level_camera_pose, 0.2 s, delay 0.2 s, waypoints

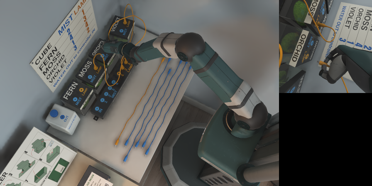R -137 1154 744, -18 49 85, -98 -1 -20, 1, tips 19 34 106, 19 56 108, 6 45 63. Base. Camera 1361, 1 93 37, 100 -2 0
R466788436482549585402499480001t500500500i500500500m500500500 B500500500

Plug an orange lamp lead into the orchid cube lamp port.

R461792439482548586402499480000t501514492i503485491
